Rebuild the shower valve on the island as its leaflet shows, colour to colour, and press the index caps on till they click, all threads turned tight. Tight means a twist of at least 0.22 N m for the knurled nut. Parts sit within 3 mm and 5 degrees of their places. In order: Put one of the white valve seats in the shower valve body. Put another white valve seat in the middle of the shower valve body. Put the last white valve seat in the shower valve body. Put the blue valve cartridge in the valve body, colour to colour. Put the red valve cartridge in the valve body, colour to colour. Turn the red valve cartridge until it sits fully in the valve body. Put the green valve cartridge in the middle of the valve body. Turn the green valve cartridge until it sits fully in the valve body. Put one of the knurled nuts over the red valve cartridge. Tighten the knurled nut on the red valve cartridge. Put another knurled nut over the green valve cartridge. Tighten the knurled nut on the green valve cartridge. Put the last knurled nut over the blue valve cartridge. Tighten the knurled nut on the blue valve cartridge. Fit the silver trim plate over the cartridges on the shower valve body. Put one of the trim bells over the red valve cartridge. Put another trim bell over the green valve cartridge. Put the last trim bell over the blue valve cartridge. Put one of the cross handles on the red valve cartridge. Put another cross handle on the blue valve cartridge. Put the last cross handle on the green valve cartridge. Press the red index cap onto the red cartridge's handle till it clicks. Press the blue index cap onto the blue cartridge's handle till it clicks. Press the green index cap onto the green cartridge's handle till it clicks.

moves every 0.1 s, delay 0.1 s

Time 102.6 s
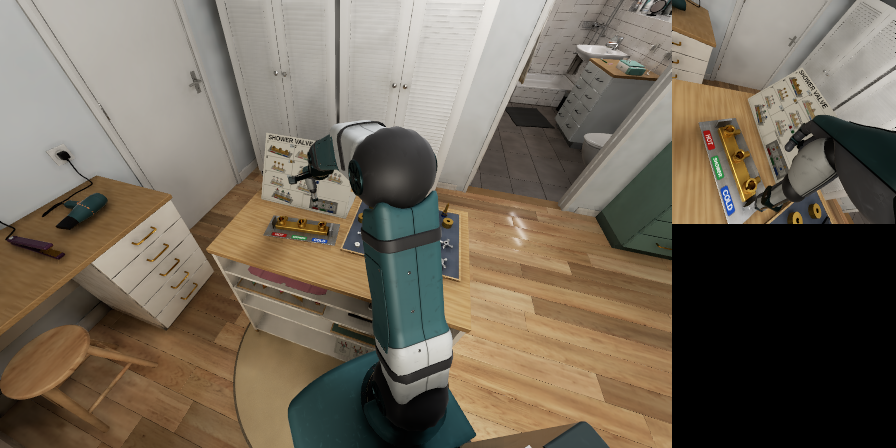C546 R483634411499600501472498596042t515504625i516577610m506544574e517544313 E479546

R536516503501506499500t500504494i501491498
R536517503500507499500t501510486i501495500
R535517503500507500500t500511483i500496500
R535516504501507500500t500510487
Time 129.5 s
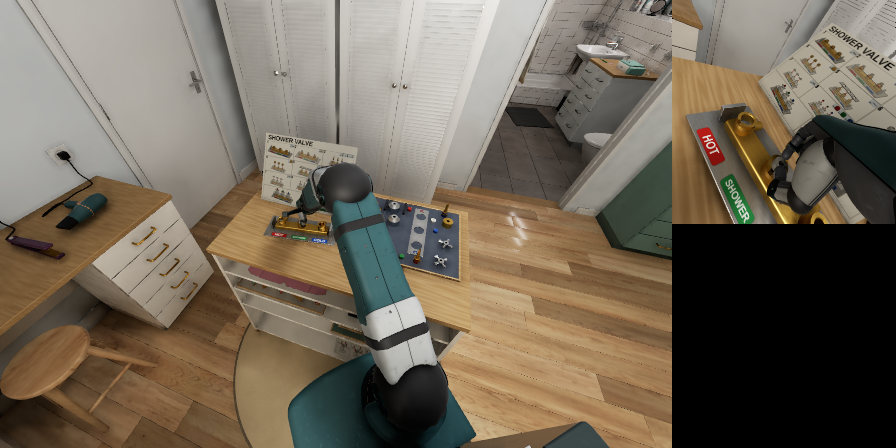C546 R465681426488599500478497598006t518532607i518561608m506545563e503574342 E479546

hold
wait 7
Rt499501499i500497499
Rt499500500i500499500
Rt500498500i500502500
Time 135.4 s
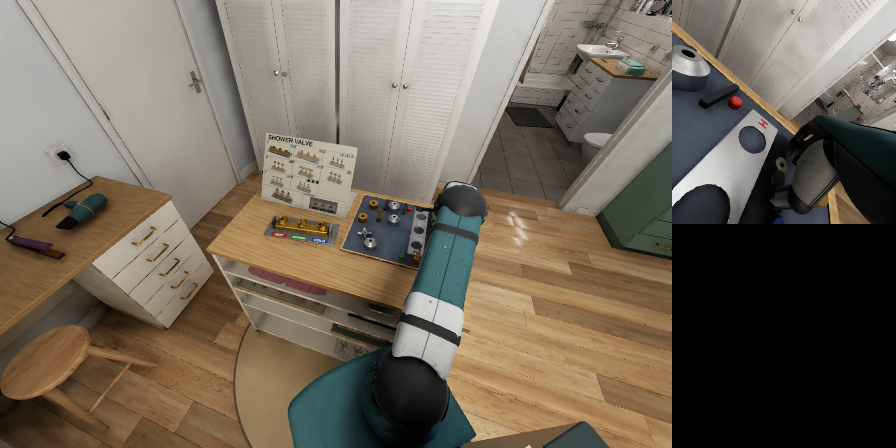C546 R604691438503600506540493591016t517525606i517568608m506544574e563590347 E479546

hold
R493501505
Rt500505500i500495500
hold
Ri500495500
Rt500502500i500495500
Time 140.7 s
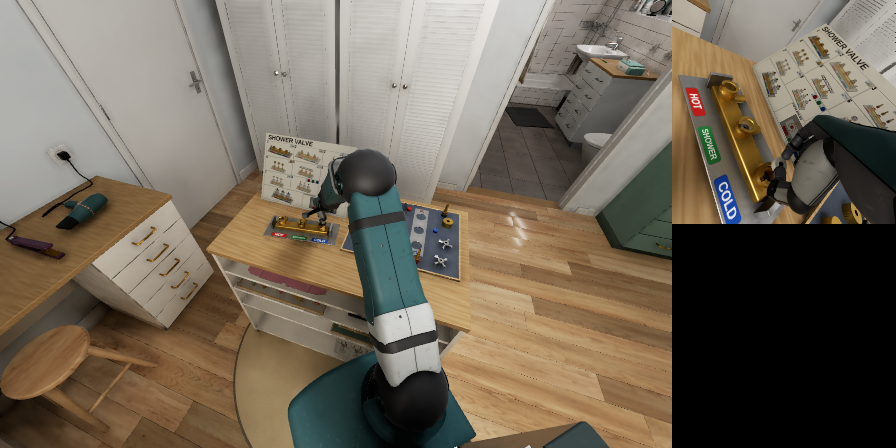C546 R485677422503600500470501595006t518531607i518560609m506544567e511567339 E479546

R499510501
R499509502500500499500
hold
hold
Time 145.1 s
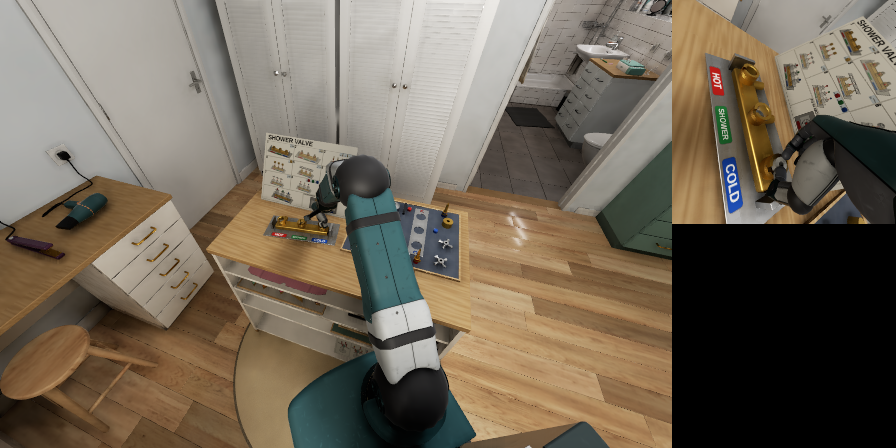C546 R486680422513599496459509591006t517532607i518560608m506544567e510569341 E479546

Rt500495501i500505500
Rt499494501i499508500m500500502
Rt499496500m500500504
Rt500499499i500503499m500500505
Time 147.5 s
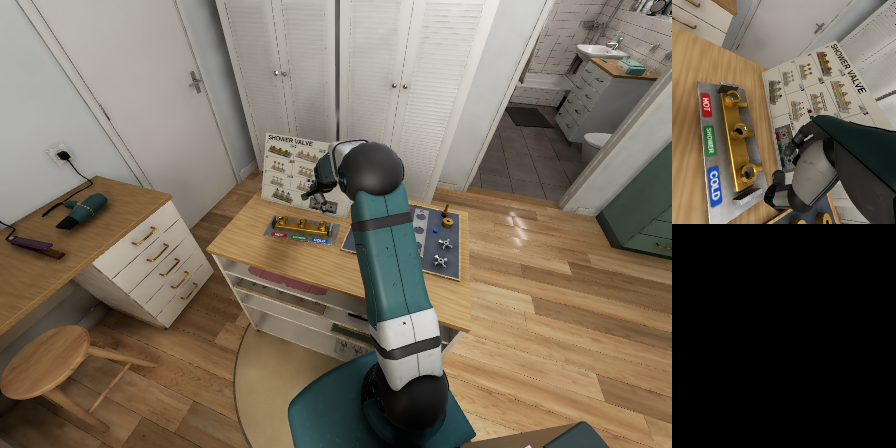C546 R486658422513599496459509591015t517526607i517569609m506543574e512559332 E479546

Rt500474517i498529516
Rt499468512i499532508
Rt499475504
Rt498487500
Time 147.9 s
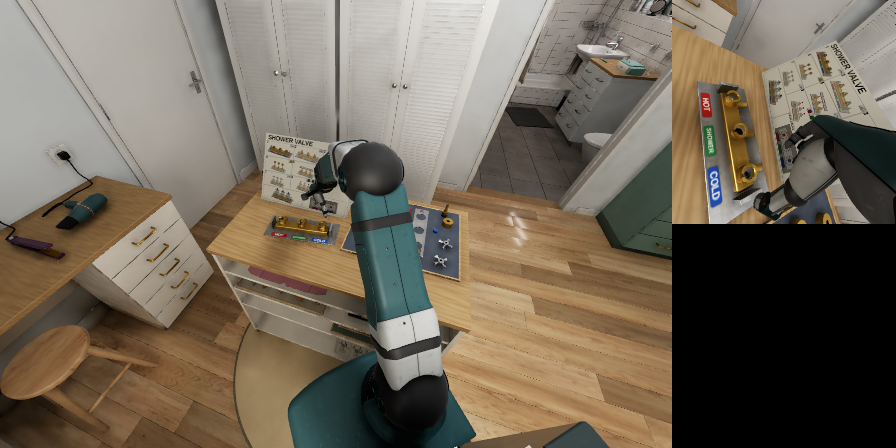C546 R486658422513599496459509591067t517492624i515604624m506543574e512559332 E479546

Rt498494499
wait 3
R500501502t500501500i500499501
R508502504500502500500t500511501i500482502
R517502505500504500500t500513501
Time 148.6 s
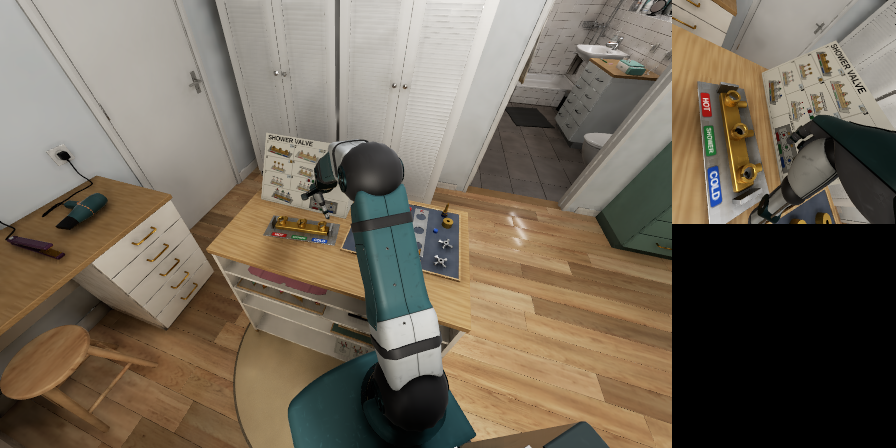C546 R486658423513599496459509591070t515489623i515605624m506543574e513559333 E479546

R526503506500506500500t500514501
R533503507500508500500t500512500i500490500
R539504509500509501500t500513500i500489500
R543504509500510500500t500512500i500489500
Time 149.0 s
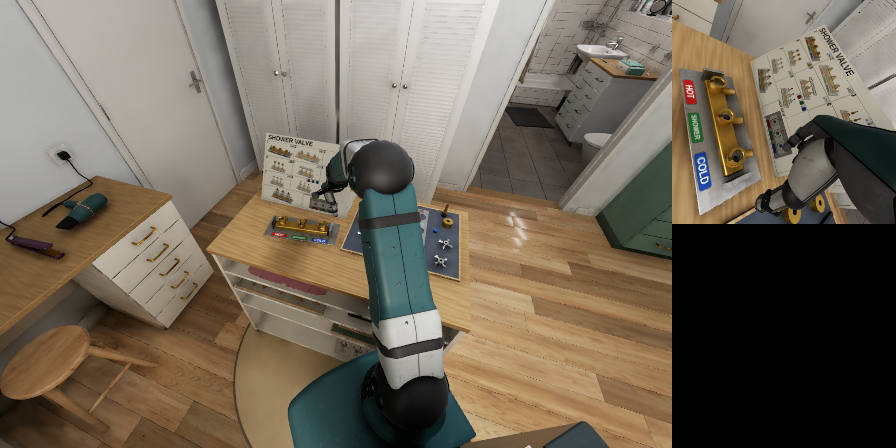C546 R499659425511599495468509594043t515506625i515584626m506543574e519559333 E479546

R546504510500511500500t500511500i500488500
R547503510500511500500t500510500i500487500
R547503510500511500500t500509500i500494500
R546503510500511500500t500509500i500494500
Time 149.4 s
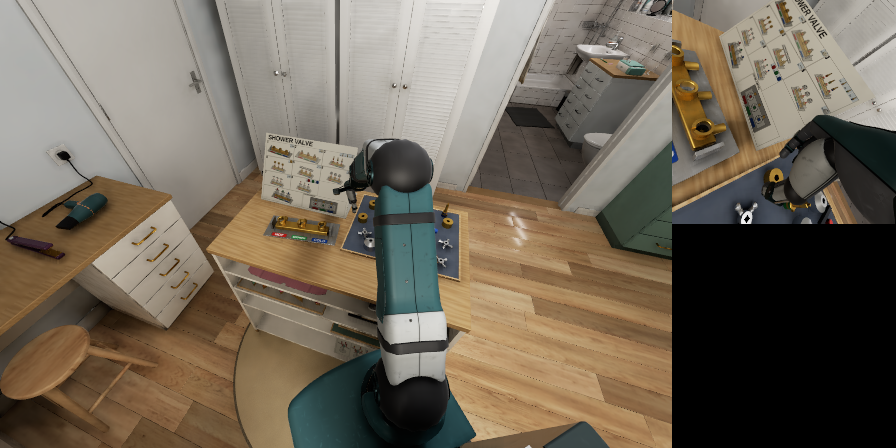C546 R520660428509599493484509598022t515520625i515569626m506543574e527559335 E479546

R546503510500511500500t500501499i500494499
R546504510500510500500t500504499i501490498m500500497
R545504510500510500500t500501500i500498500m500500501
R544503510500510500500t500506499i500497499m500500499
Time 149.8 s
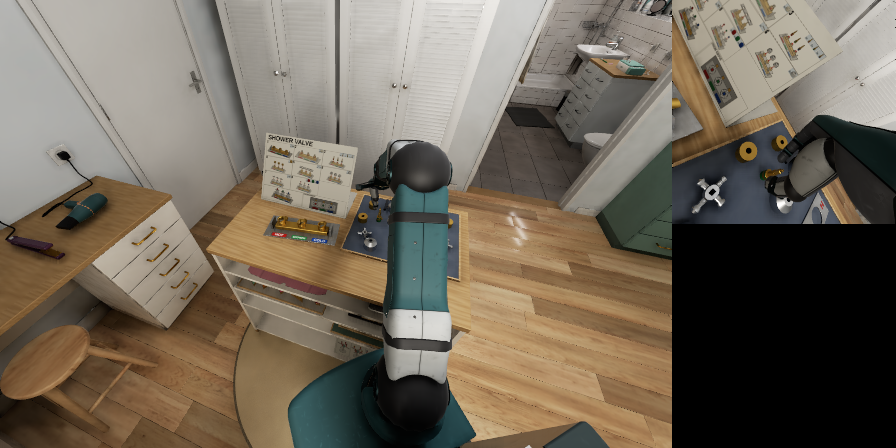C546 R544661432506599491501509600012t515526624i516561625m507543572e535562337 E479546

R544504510500510500500t500499500i500503500m500500502
R545504511501510500500t500502500i500504500
R545504511501510500500t500500501
R544503511500510500500
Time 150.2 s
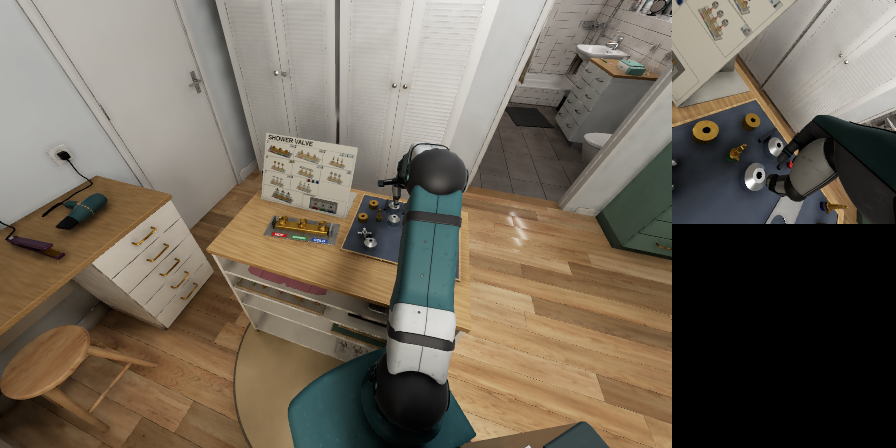C546 R563662435503600491514508599012t515527624i516564625m507543574e544567340 E479546

R543504511500510500500
R543504511500509500500
R543503511500509499500
R543503512501509499500
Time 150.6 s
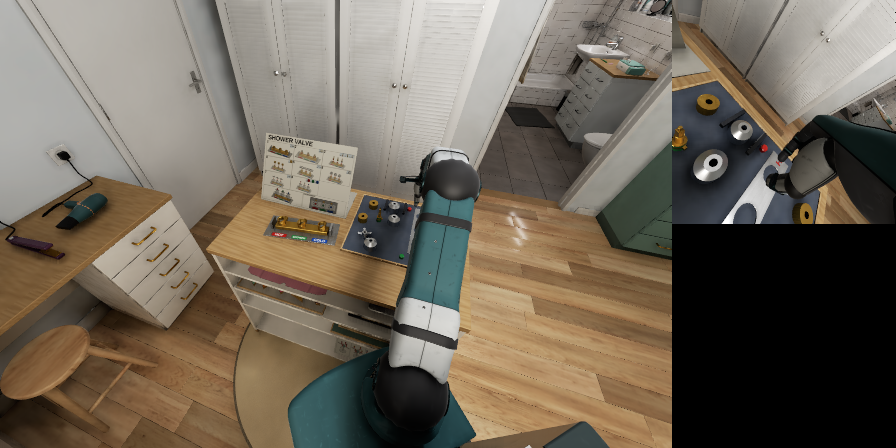C546 R587663439500600491529508595012t515528625i516565625m507543574e553575343 E479546

R543504512501509499500
R541504512500508500500
R537503512500508500500
R532503512501507499500
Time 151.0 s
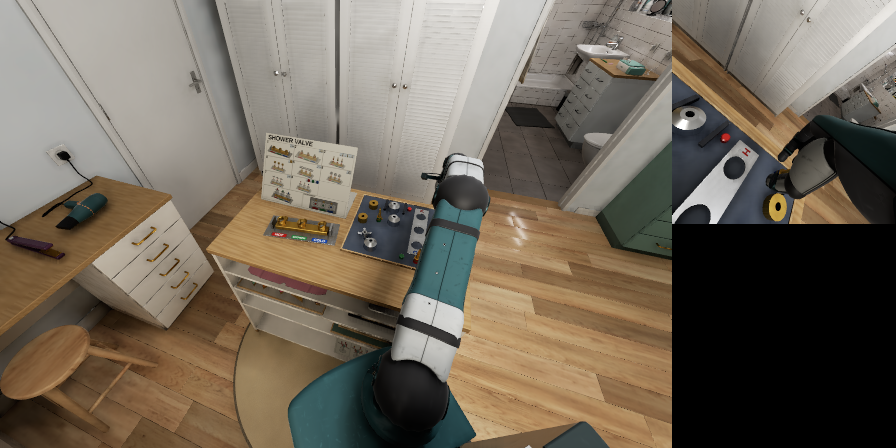C546 R605663442498600492538508592012t515528625i516565625m507543574e562587345 E479546

R526503511501505499500
R519503509500504499500
R508502508
hold
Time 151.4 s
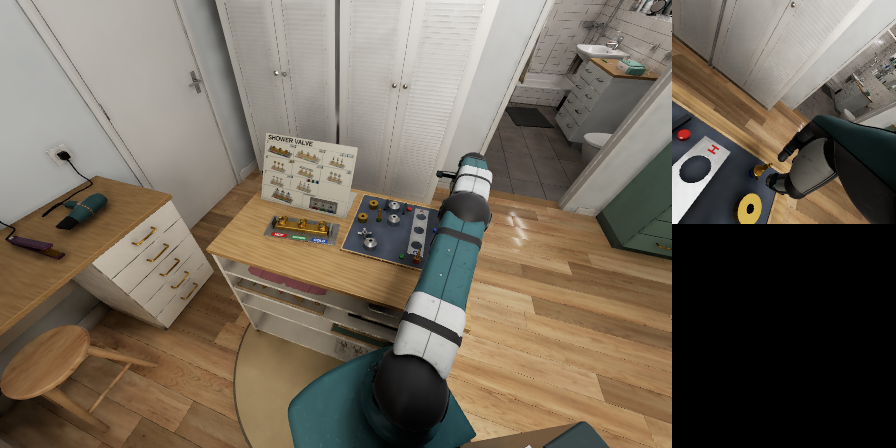C546 R617664443497600493544508589012t515528625i516565625m507543574e567596346 E479546

hold
hold
hold
hold
hold
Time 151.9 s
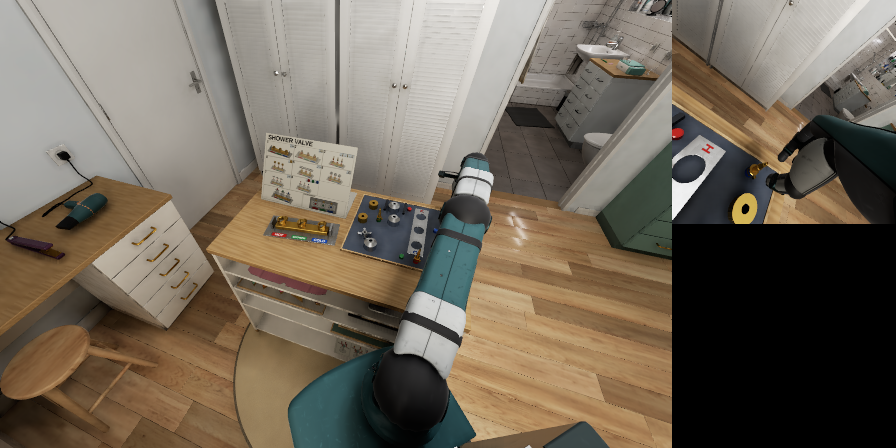C546 R617664443497600493544507589012t515528625i516565625m507543574e567596346 E479546

R494502509499497496500
R493503510499492493500
R492503510499486489500
R491504509498482486500
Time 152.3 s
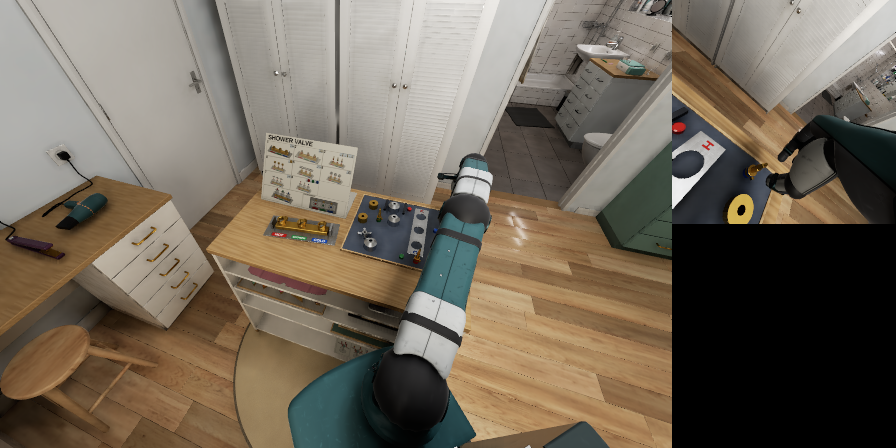C546 R617664444507600493533504594012t515528625i516565625m507543574e566595346 E479546

R490505509498480484500
R490505510498479483500
R489505509498480482500
R489505509498480482500
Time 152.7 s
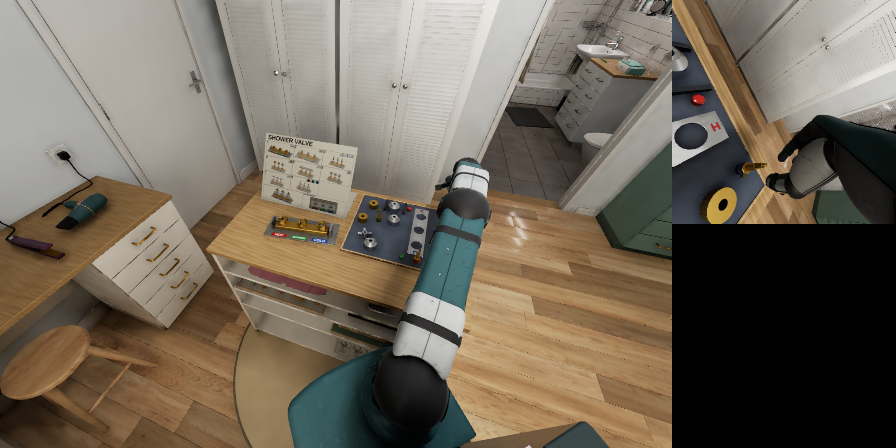C546 R617666445533595498502502600012t515528625i516565625m507543574e564590346 E479546

R490505508498481481500
R490508508498482482500
R491514508498486486500
R491522507499491490500
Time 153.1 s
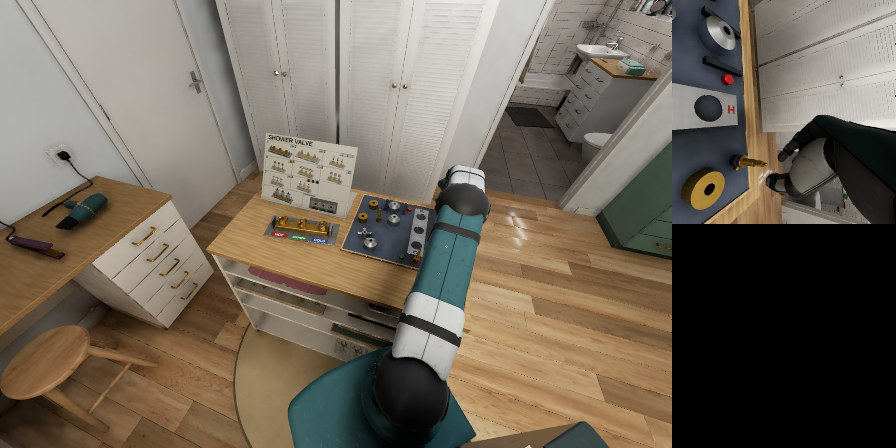C546 R617669447554584508476506597012t515528625i516565625m507543574e562588346 E479546

R492523506
R493519506
R493511506
hold
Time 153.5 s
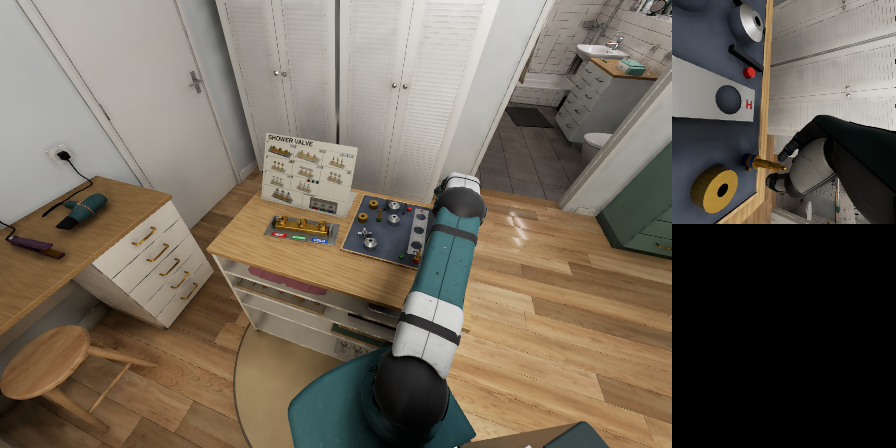C546 R616676447557582510473507596012t515528625i516565625m507543574e563592347 E479546

hold
R492502505499500499500
R491503504
hold
hold
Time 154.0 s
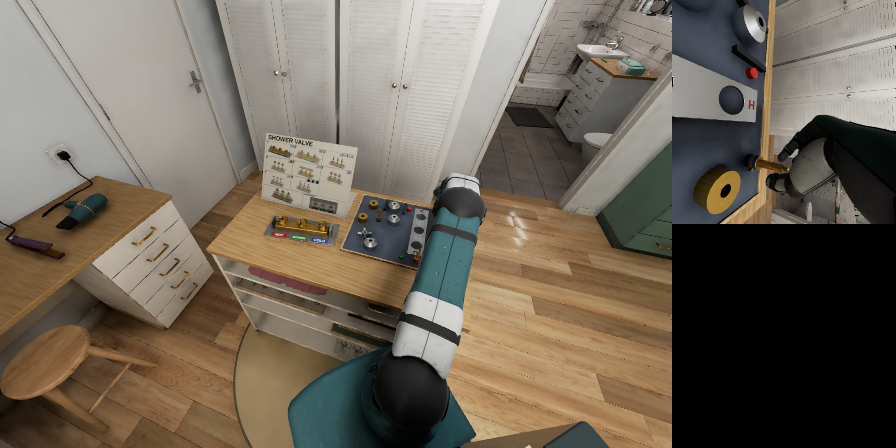C546 R616676446557581510473508596012t515528625i516565625m507543574e562591347 E479546

hold
R493501506t500506500i500497501
hold
Rt500506500i500496500
Rt500505500i501493500
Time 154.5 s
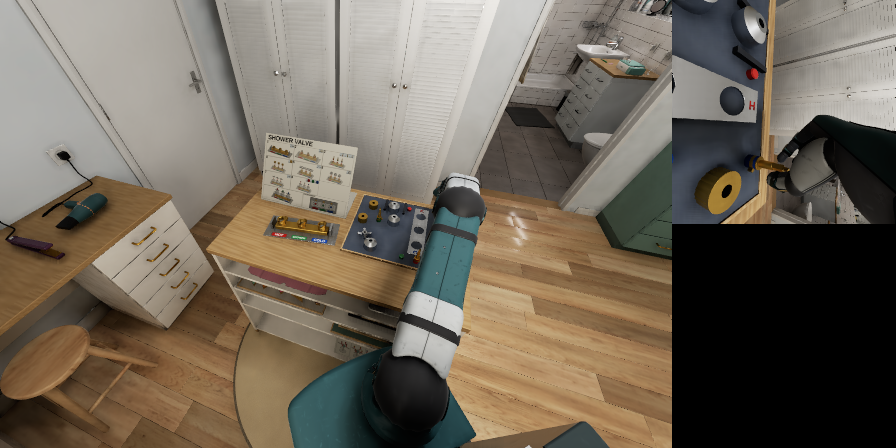C546 R616676446557581510473508596005t515533625i516563626m507543574e562591347 E479546

Rt500505500i501493500
Rt500505500i501494500
Rt500505500i501493500
Rt500503499i500496499
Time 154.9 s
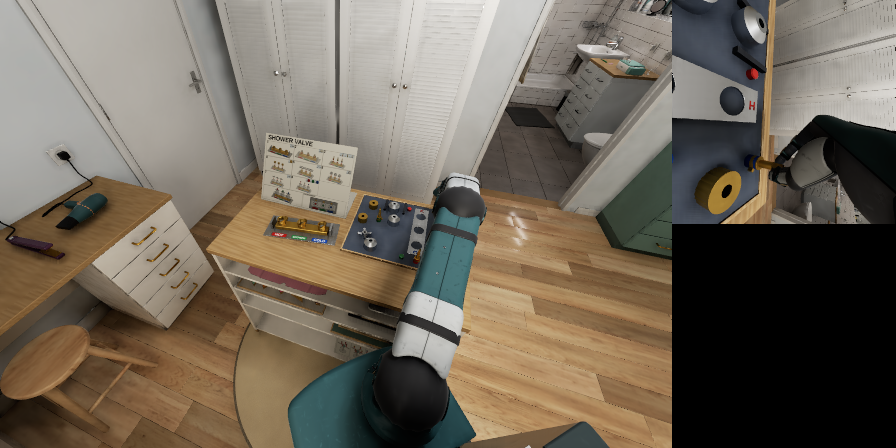C546 R616676446557581510473508596000t515537625i516557626m507543574e562591347 E479546

R493500506t500504498i500494498m500500498
R492489506i500495498m500500497
R488477504m500500497
R470474497500498499500m500500497
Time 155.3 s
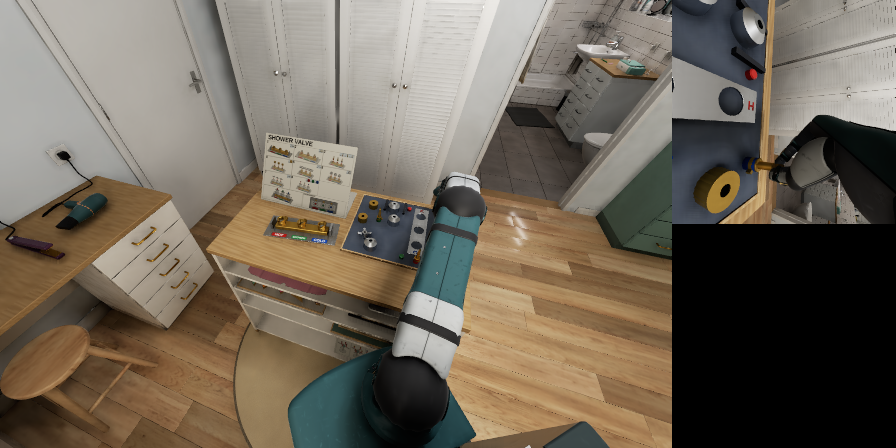C546 R615672446557581510473507596000t515537624i516556626m507543572e561587346 E479546

R451477490500496499500
R438485485499494499500m500500497
R432494482499493500500
R429499482499493500500
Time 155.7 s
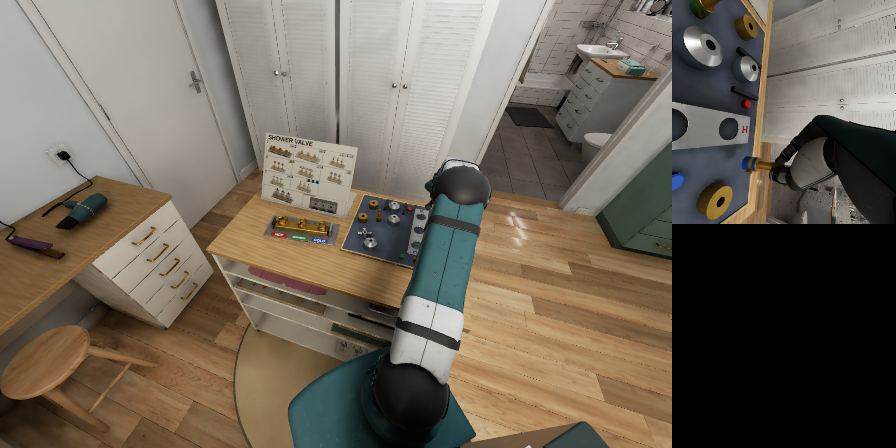C546 R594663438557581516464507593000t515537624i516556626m507544569e552569340 E479546

R428499482499492500500
R428499483499491500500
R427499485499490500500
R426499488499490500500
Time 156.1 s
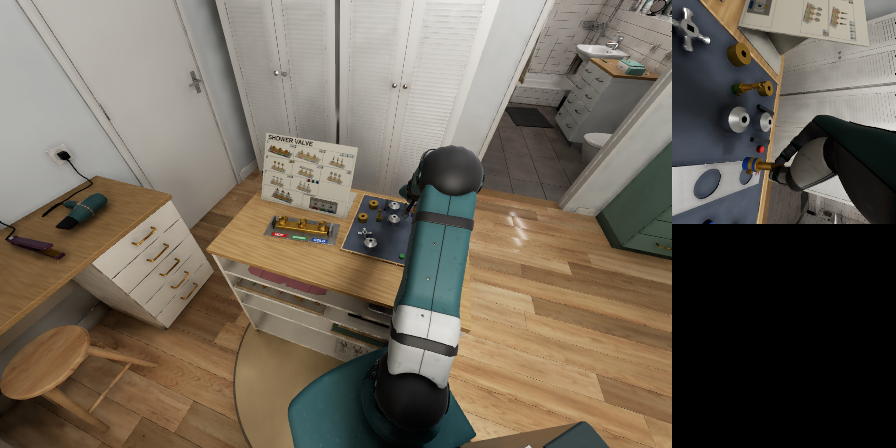C546 R566662429554581524451507587000t515537624i516556626m507544568e540559333 E479546

R426499490499489500500
R426499492499489500500
R425499493499488500500
R425498495499488500500
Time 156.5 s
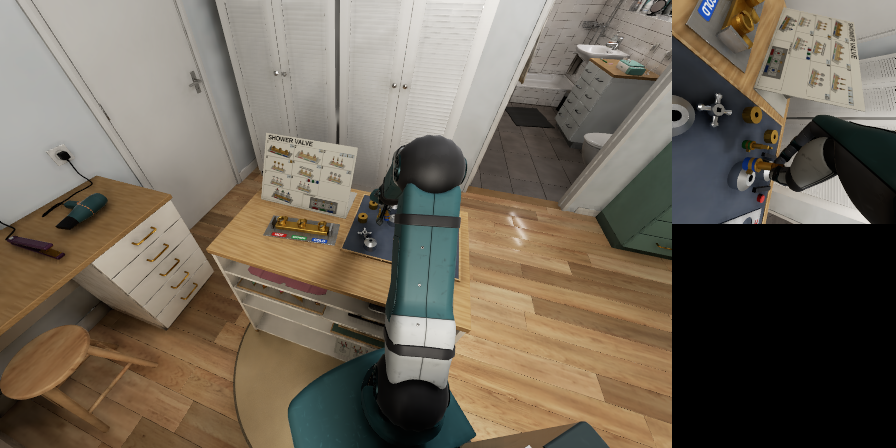C546 R541661425549581531438507578000t515537624i516556626m507544568e530554329 E479546

R426498496499488500500
R426498498499488500500
R426499498500487500500
R428499499500488500500
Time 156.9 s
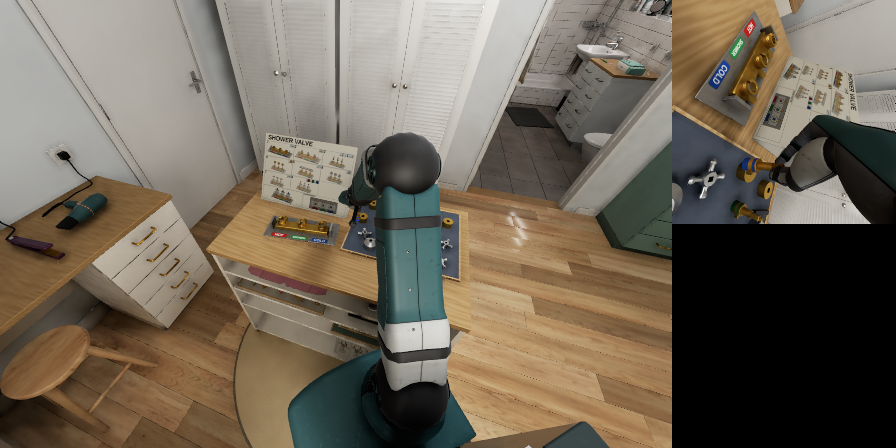C546 R511659423543581539425508565000t515537624i516556626m507544568e519553328 E479546

R432499501500489500500
R444499501500491500500
R459500501499494500500
R477500501500497501500
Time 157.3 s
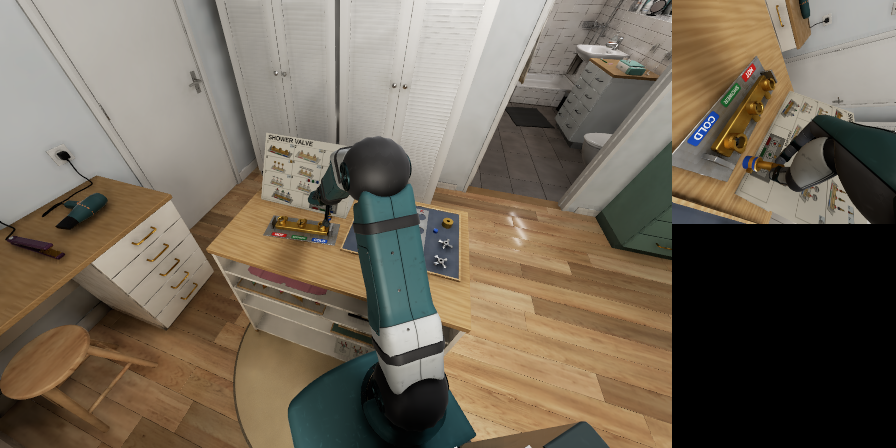C546 R487658422537581545416508553000t515537624i516556626m507544568e511555328 E479546

R490501501
hold
hold
hold
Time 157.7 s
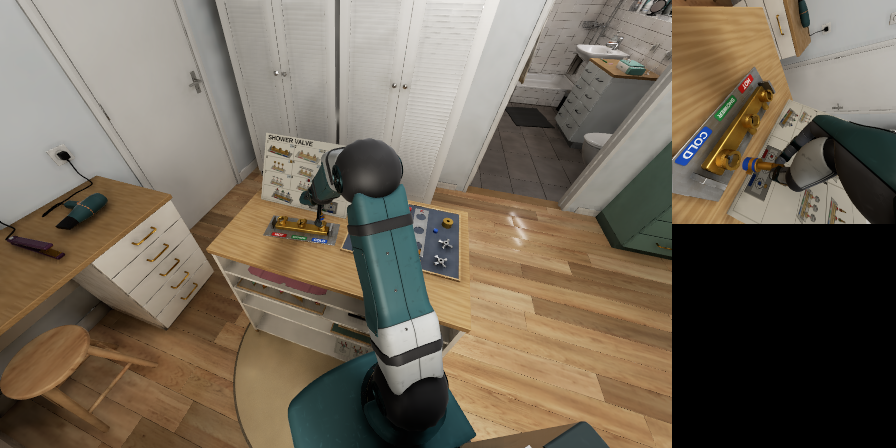C546 R483658422535581546415507552000t515537624i516556626m507544568e510555328 E479546

hold
hold
hold
hold
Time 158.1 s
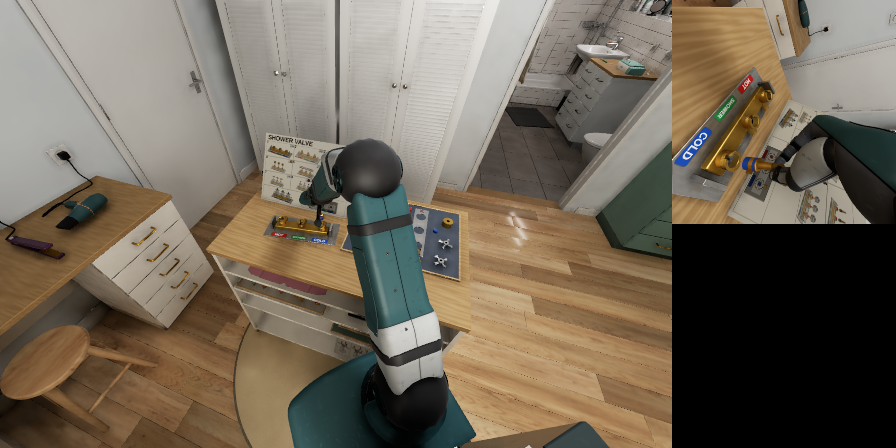C546 R483658422535581546415507552000t515537624i516556626m507544568e510555328 E479546

hold
hold
hold
hold
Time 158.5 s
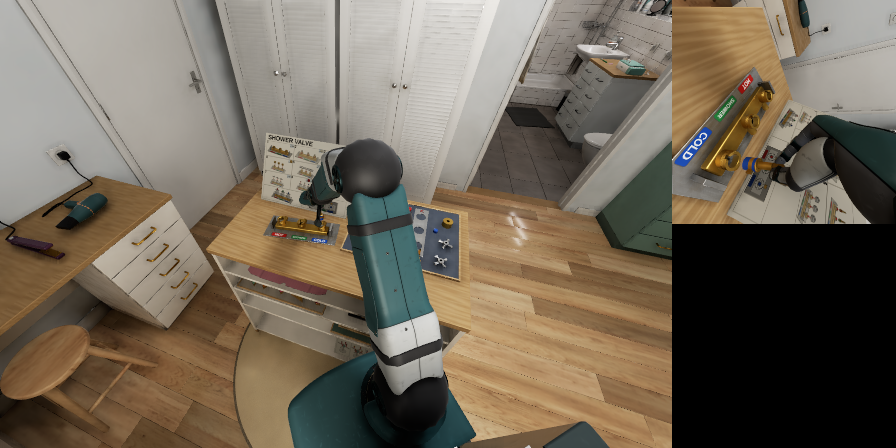C546 R483658422535581546415507552000t515537624i516556626m507544568e510555328 E479546

hold
R499510501
R499519501
R499519502
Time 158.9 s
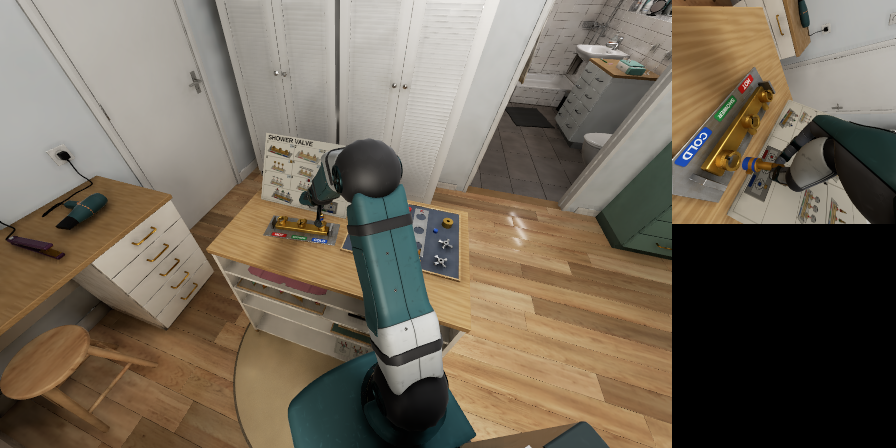C546 R483662422535581546415507552000t515537624i516556626m507544568e510557329 E479546

R500514501
R501510500
R502509499
R501506500
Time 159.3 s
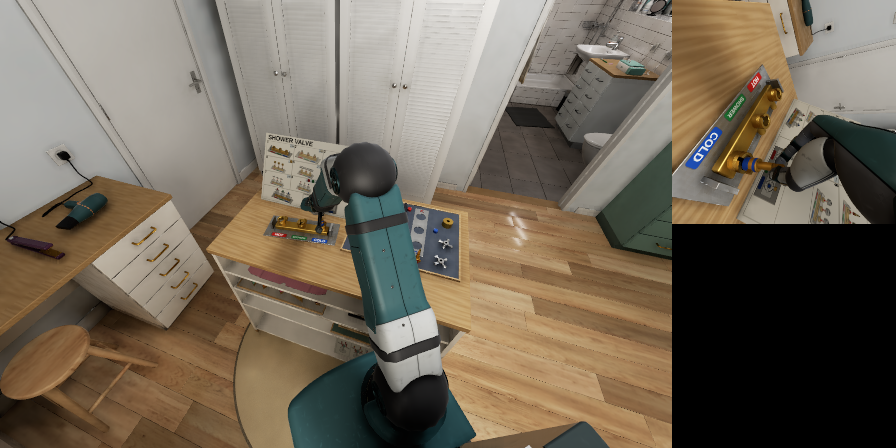C546 R484666422535581546415507552000t515537624i516556626m507544568e509559331 E479546

hold
hold
R499501501499500500500
hold
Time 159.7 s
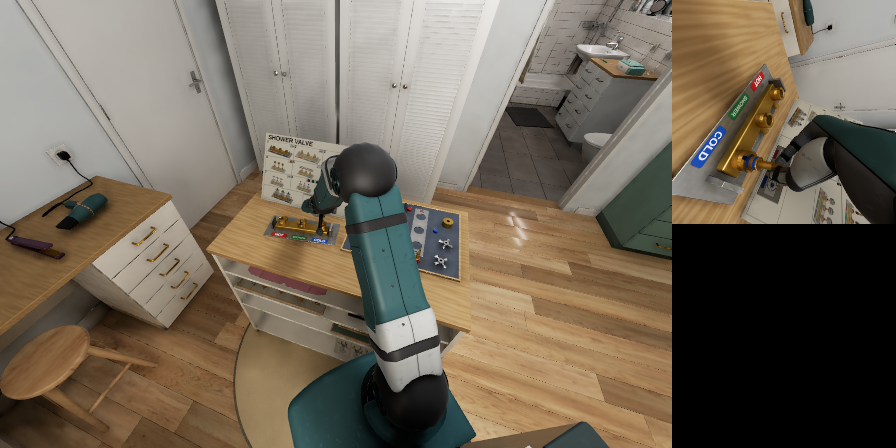C546 R484666422536581546415508552000t515537624i516556626m507544568e509559331 E479546

hold
R499501504493509506500
R500500505486518511500
R500500506484522513500
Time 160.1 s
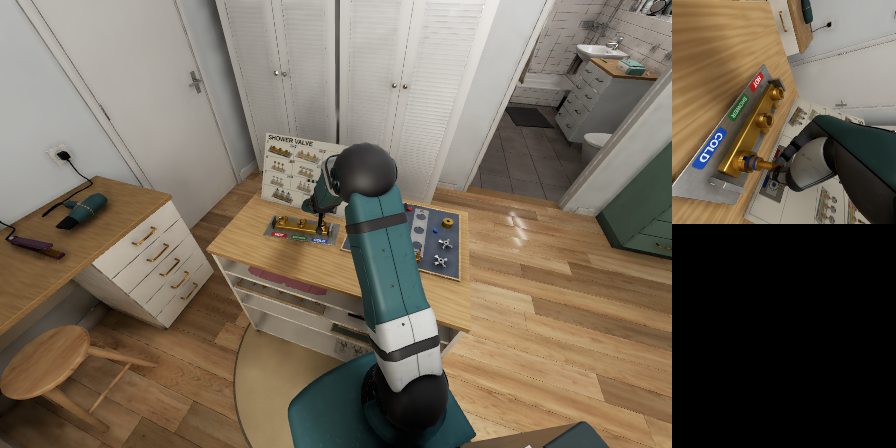C546 R485667422534587536420507559000t515537624i516556626m507544568e510559332 E479546

R500500505485524514500
R500500505488525514500
R501500505490525514500
R501500504491526514500
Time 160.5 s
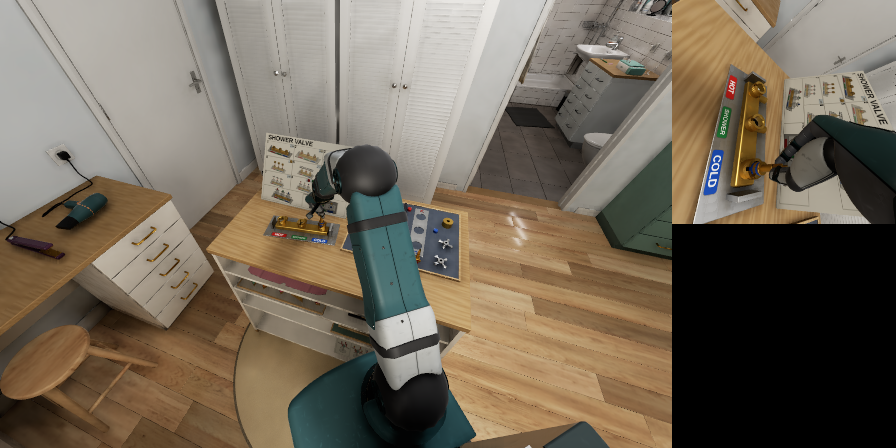C546 R485666422519598504448507585000t515537624i516556626m507544568e511562335 E479546

R501501503493526515500
R501502503495526515500
R502502502497526515500
R502502502498526516500
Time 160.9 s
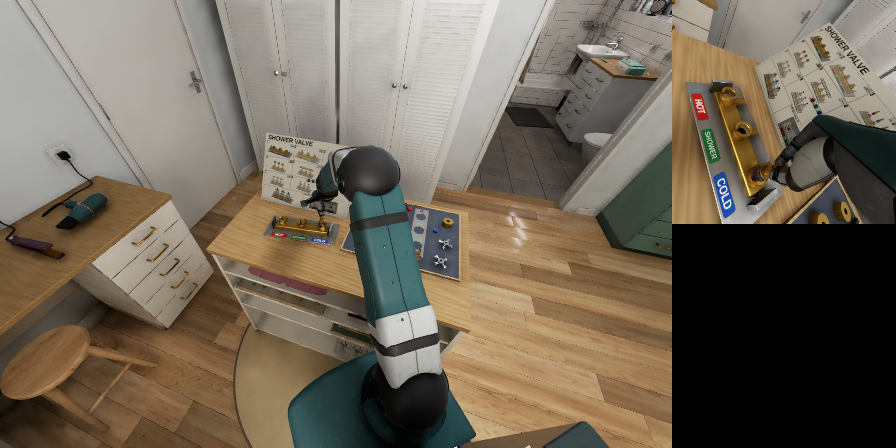C546 R485667422495600492483507598000t515537624i516556626m507544568e513562335 E479546

R502502501499526516500
R502502500501525517500
R502502500502523517500
R500502500502515511500
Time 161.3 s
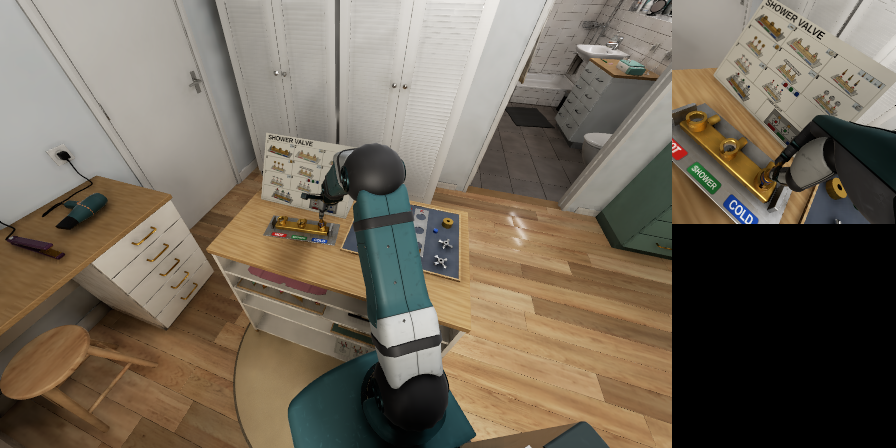C546 R486667422468595500519507598000t515537624i516556626m507544568e514560334 E479546

hold
hold
hold
hold
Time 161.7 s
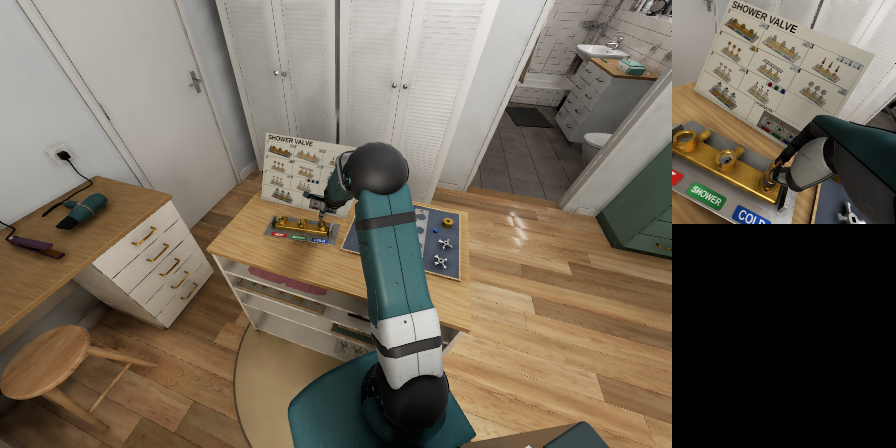C546 R486667422464593502523507597000t515537624i516556626m507544568e514560334 E479546

hold
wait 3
R498505502
R498508502
R498507502
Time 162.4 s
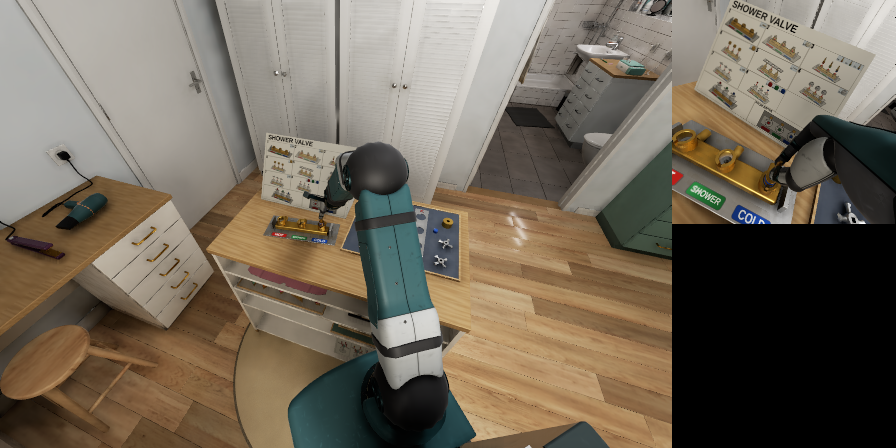C546 R486668422465593502523507597000t515537624i516556626m507544568e514560334 E479546

hold
hold
hold
hold
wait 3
